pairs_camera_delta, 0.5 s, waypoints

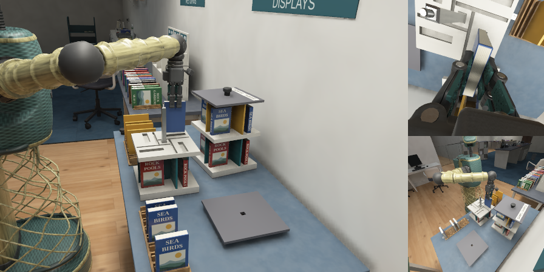R -123 -139 1307, -5 94 32, -31 -32 89, 20. Base. Camera 725, 4 -92 -39

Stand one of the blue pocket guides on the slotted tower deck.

position x=+1 y=+2 z=-1 grip=-20 | base forward=+0 left=+0 turn_left=+0.0
